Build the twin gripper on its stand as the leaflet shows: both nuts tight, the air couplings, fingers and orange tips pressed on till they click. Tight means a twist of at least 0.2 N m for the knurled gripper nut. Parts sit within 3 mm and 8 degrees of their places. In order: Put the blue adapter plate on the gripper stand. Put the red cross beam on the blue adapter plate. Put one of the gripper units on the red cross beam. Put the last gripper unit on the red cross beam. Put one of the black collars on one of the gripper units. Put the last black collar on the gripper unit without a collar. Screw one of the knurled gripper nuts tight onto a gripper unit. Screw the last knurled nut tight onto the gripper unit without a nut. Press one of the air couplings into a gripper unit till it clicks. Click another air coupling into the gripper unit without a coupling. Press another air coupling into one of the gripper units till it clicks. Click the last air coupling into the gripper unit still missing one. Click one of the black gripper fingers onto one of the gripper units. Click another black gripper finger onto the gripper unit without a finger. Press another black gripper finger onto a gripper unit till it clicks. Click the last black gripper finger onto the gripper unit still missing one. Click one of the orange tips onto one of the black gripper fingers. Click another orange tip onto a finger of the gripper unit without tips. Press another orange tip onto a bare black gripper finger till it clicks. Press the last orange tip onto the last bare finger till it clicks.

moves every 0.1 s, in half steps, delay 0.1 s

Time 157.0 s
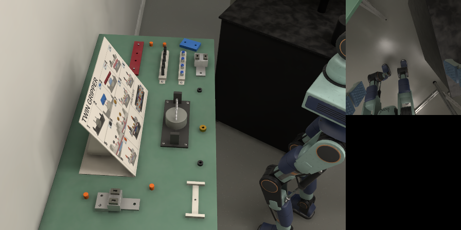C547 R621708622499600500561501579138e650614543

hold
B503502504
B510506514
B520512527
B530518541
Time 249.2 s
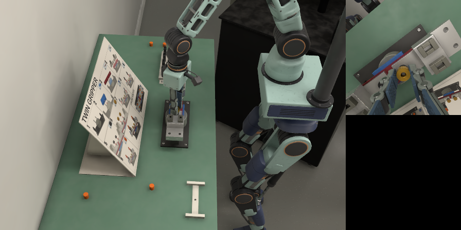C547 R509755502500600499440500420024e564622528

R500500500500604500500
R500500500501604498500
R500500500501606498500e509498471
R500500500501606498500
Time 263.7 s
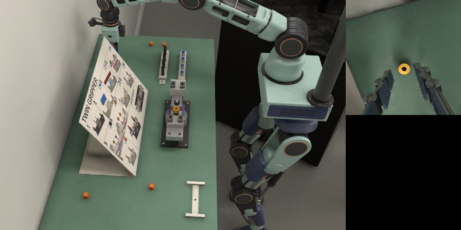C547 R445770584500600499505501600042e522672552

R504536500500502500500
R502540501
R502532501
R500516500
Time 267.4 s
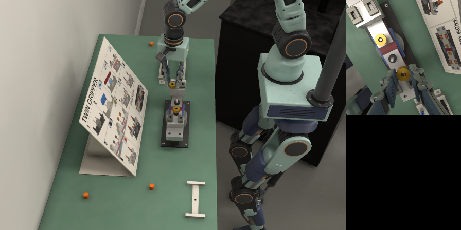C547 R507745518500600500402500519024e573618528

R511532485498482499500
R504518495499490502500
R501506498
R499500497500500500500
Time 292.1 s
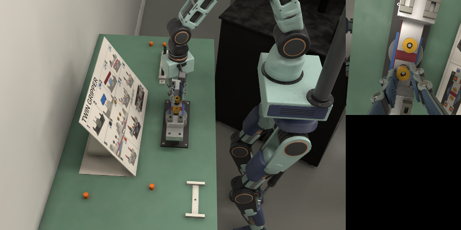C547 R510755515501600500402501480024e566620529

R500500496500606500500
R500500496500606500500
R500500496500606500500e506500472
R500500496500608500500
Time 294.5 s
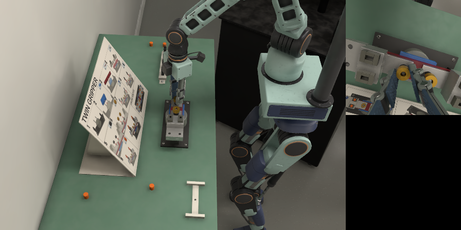C547 R509756515500600500547500412024e571625500

R503498499500492500510
R503500499500478500509
R501500498500444500500
R500502500498412499500
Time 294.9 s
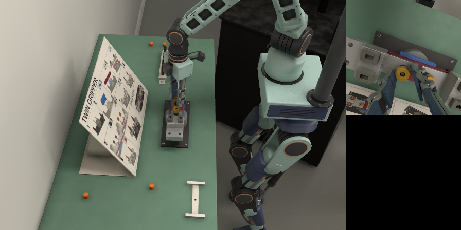C547 R510756515500600500558500419033e571624502

R499500502498398499500
R499498502500396500500
R500500500500398500500
R500500500500396500500
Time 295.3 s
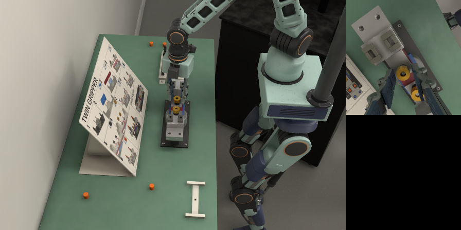C547 R510756515500600500598500483033e570622509

R500500500500396500500
R500500500498396499500
R500500500499398497500
R499500502500396500500
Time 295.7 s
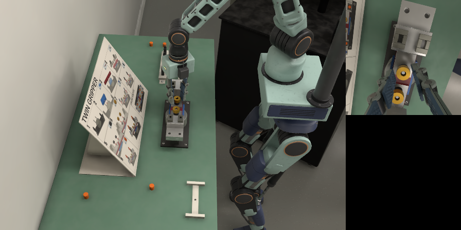C547 R510756515500600500581500558033e569621515

R500500500500396500500
R500500500500396500500
R500500500498396499500
R500500500498396499500
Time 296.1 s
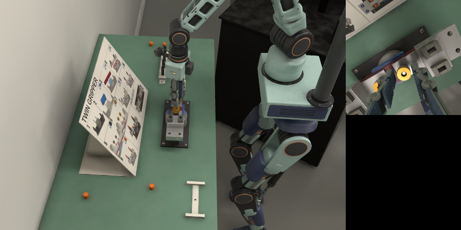C547 R510756515500600500514500599033e568620520

R500498500500398500500
R500498500500396500500
R500500500500396500500e495500511
R500502500500396500500
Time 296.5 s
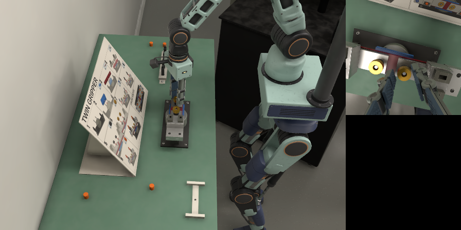C547 R510755515500600500440500580033e567620524

R500502500501396498500
R499500502501396498500
R500498500498396499500
R500500500498398499500
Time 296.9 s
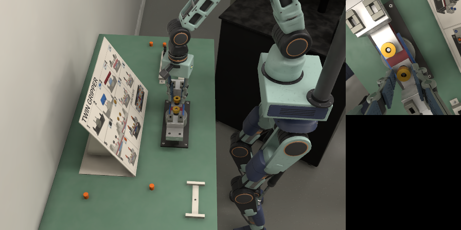C547 R510756515501600500401501513033e566620528

R500500500500396500500
R498500499500394500500
R500500500500396500500
R500500500498398499500
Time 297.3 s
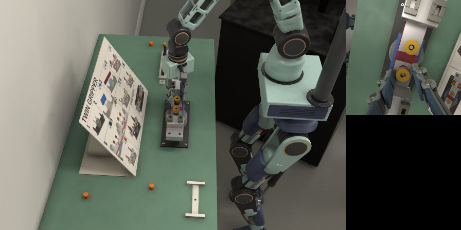C547 R509756515501600500422501438033e565620532

R500500500498396499500
R500500500500404500500
R502500501500442500500
R500500500500480500500
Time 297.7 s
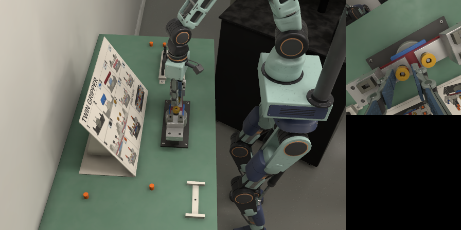C547 R510756515501600500483500401033e565621537

hold
R500500500500500500481
hold
hold
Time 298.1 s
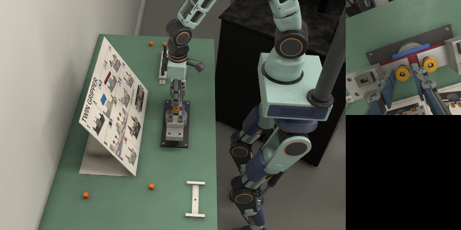C547 R510756515501600500487500401029e565621537

hold
hold
hold
R499500497500508500500
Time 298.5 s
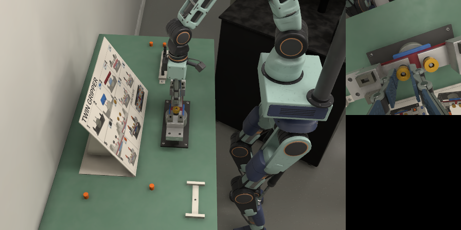C547 R510756515501600501487501401024e565621537

R499500497500546500500
R499500497500586500500
R499500497500602500500
R499500497499604502500
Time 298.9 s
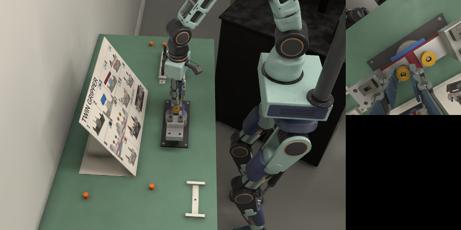C547 R510756515501600500446501416024e565621534

R499500497499606502500e509498471
R499500497500606500500
R499500497502606501500
R499500497502606501500
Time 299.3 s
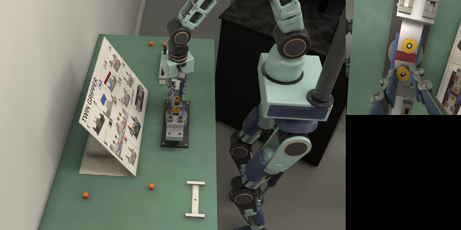C547 R510756515501600500402501481024e566620528

R499500497500606500500
R499500497499606502500
R499500497499606502500
R499500497500604500500
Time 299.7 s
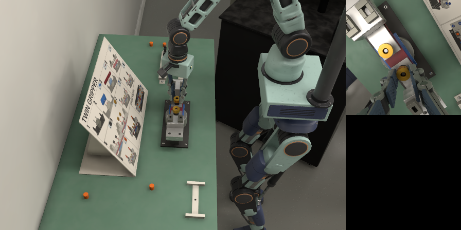C547 R510756515501600500413501549024e567620525

R499500497502604501500
R499500497502606501500
R501500498501606503500
R501500498501606503500
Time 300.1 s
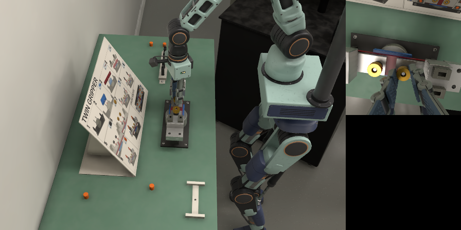C547 R510756515501600500485500599024e568620520

R499498497500606500500
R499498497500606500500
R501498498500606500500
R501498498500604500500
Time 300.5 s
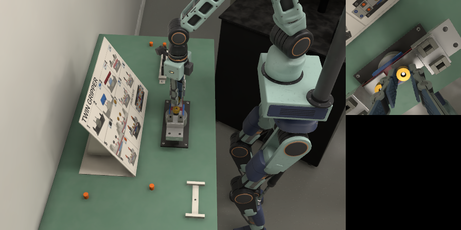C547 R510756515500600500561500579024e568621516

R501498498500606500500e506504468
R501498498502606501500
R501498498502606501500
R501498498500602500500
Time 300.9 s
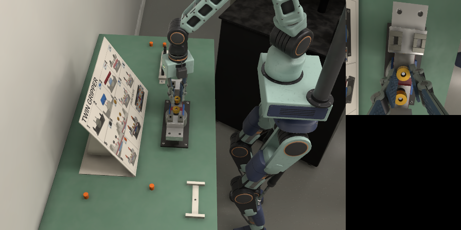C547 R510756515501600500598499521024e569622510

R500500500500478500500
R501500503
hold
hold
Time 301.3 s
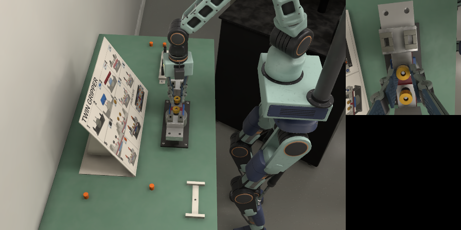C547 R510756515500600500599500511024e569622510

hold
R501500503500508500500
R501500503500516500500
R501500503500520500500
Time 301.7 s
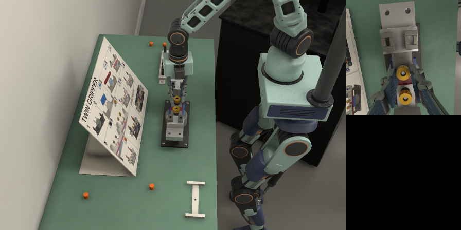C547 R510756515500600500600500509024e569622510

R500500500501520498500
R500500500501514498500
hold
hold
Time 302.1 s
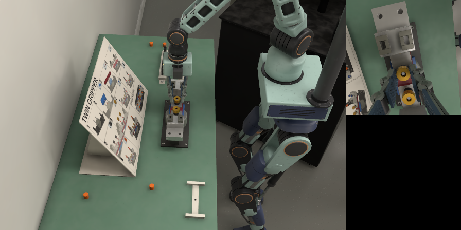C547 R510756515501600500600499498024e569622509

R500500500500502500510
hold
hold
hold
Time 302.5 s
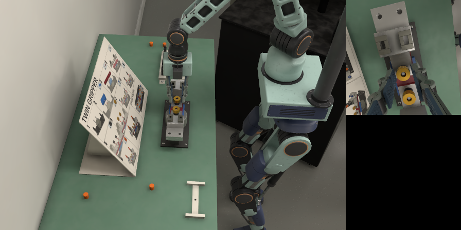C547 R510756515501600500600499498034e569622509

R500490500
R502472501
R501454507
R502440516500496500500
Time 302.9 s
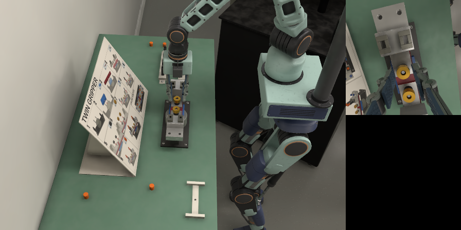C547 R510752515501600500600499498034e573620511

R503444537500494500500
R508458561500494500500
R512478582500492500495
R511494593500492500500
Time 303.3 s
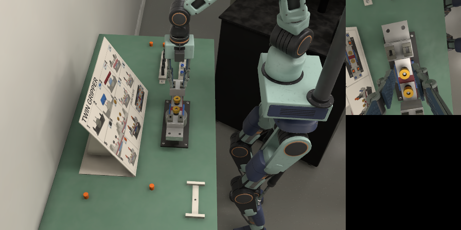C547 R511741525500600500600500502034e580616519

R510510594500492500500
R509522596501490498500
R508530594501490498500
R507536591502492501500
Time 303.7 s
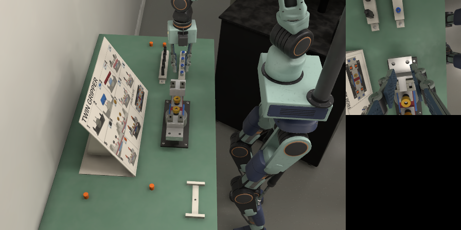C547 R513744546500600499600500509029e574617524

R509540587502492501500
R509546587502492501500
R507552578502492501500
R506558564500492500500
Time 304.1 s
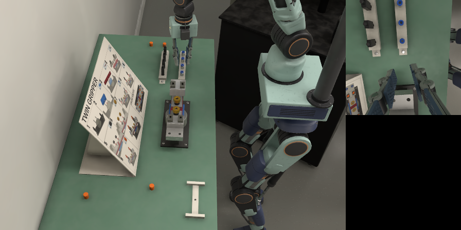C547 R515753566500600499599500515029e563622530

R504556545500494500500e448530523
R501548527502496501500
R500530509
R501512503
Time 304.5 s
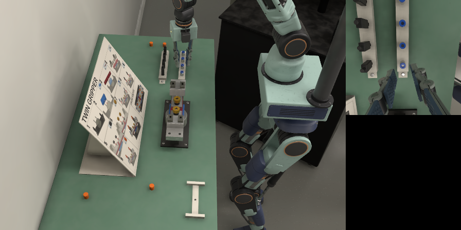C547 R516765574501600499598500519029e554628534

hold
hold
R498522495500498500500
R498546495
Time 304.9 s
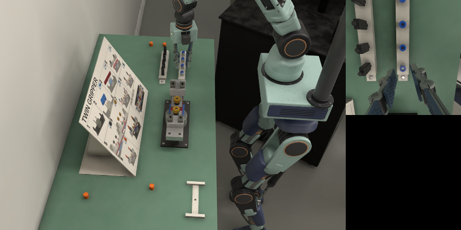C547 R515766574500600500598500519029e552629534

R499548497
R498536499
R500520500
hold
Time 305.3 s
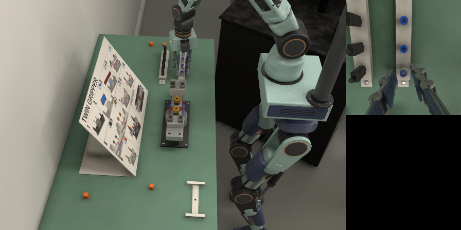C547 R515775574501600500598499520029e547633537

hold
R500500500500500500477
R500500500
hold
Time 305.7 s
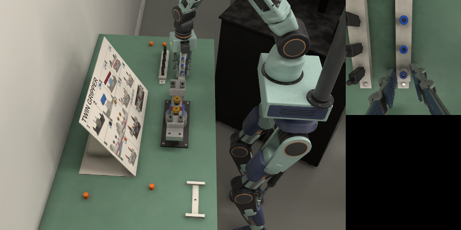C547 R515776574500600500598500520022e547633537

hold
hold
hold
hold
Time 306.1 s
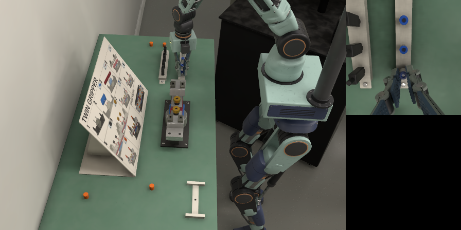C547 R515776574500600500598500520012e547633537

hold
R500480500
R499458497
R497438483
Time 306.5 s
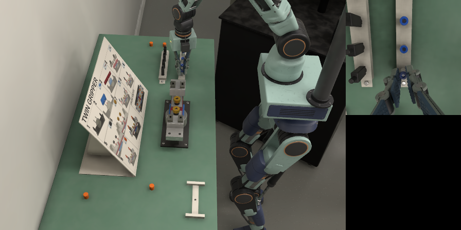C547 R515771574500600500598500520012e550630535

R491428465
R486428443
R483436426
R479442416
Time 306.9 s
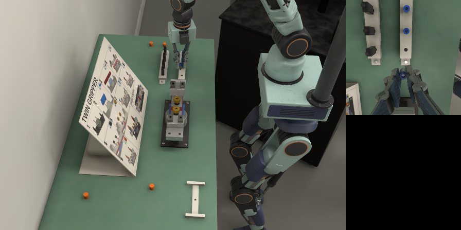C547 R512756562500600500598500520012e562623527

R478448413
R481460421
R482476433
R486500452
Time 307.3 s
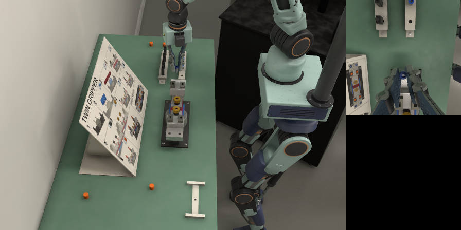C547 R508747545500600500598500520012e570620521

R493518473
R497516488
hold
R502500501
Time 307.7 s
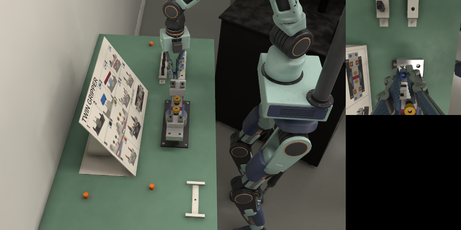C547 R507749541501600500598499520012e568621519

hold
R500502500
R497506501
R497512503
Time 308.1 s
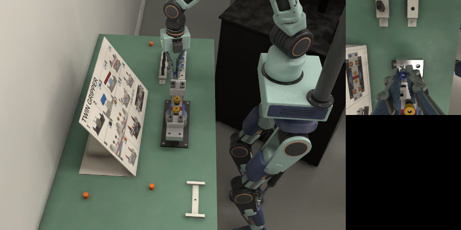C547 R507750541501600500598500520012e568621519

R497514503
R497514501
R498512499
R500512500
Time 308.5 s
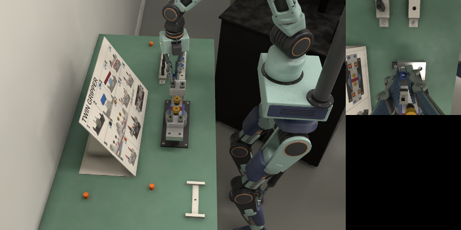C547 R506753541501600500598499520012e565622519

R502510501
R500508500
hold
hold
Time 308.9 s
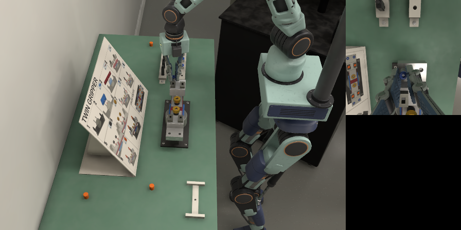C547 R506754542500600500598500520012e564622519

R500510500
R500516500
R500520500
R500520500
hold
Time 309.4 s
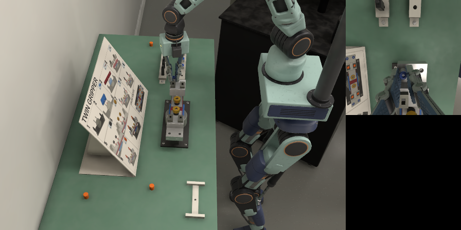C547 R506755542500600499598500520012e563623519

hold
R501508498
R501506498
R503502499
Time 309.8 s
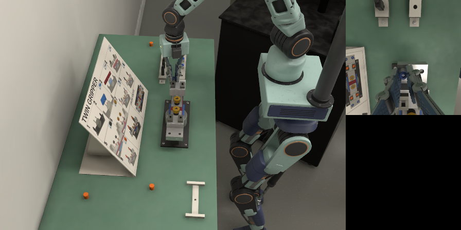C547 R506756542500600500598500520012e563623518

R502498501
hold
hold
R501498498501500498510
R501498498501500498509
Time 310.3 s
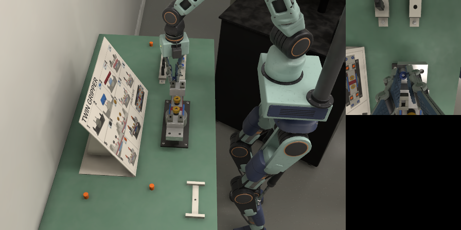C547 R506756542500600500598500520012e563623518

hold
hold
R499488502
R499470502
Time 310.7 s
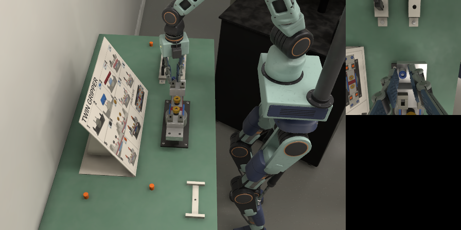C547 R507755541501600500598499520021e564623518

R502454505
R504448515
R508460536
R513484563500502500500
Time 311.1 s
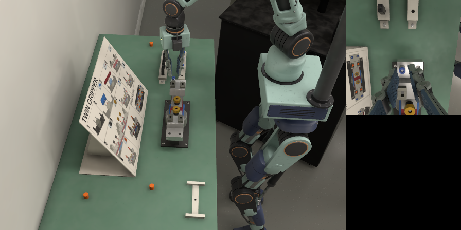C547 R507747543501600500598499520021e569620520

R519510585500502500508
R523526596500500500500
R522536598e457516527
R520544597e449522530
